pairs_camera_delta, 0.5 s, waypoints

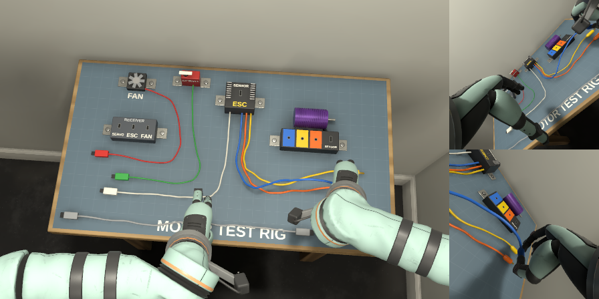R 226 71 928, 23 33 92, 22 -93 28, 2, tips 14 28 90, 17 47 92, 6 37 53. L -36 132 822, 1 31 95, -3 95 -31, 81, tips 13 10 103, 18 -89 104, 3 -90 105. Base. Camera 979, -1 -31 -95

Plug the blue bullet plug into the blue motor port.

R: position x=-42 y=-67 z=+8 rotation rx=+8.2 ry=-29.9 rz=+10.9 grip=-2 thumb thumb_x=+1 thumb_y=+8 thumb_z=-3 index index_x=+0 index_y=-7 index_z=-4 middle middle_x=+0 middle_y=+1 middle_z=-1 | L: position x=+0 y=+0 z=+0 rotation rx=+0.0 ry=-0.1 rz=+0.0 | base forward=+0 left=+0 turn_left=+0.0
